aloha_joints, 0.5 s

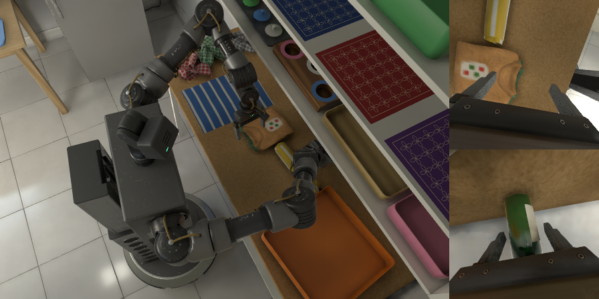R joints 95 4 -125 72 -24 -29 -41, 766 -14 915, 78 24 -58, -29 96 0, 79. L joints 115 32 -117 122 -52 8 104, 466 145 972, 6 -27 -96, -97 -23 0, 110. Torso joints 710. Base. Camera 129 -456 2175, 15 41 -90, 95 -30 2
[2.009, 0.551, -2.038, 2.132, -0.907, 0.134, 1.812, 1.00, 1.654, 0.076, -2.179, 1.255, -0.424, -0.511, -0.720, 0.72, 0.710, 0.000, 0.000, 0.000]

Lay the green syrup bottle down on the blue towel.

[2.009, 0.551, -2.038, 2.132, -0.907, 0.135, 1.812, 1.00, 1.645, 0.072, -2.184, 1.243, -0.412, -0.512, -0.728, 0.35, 0.710, 0.000, 0.000, 0.000]
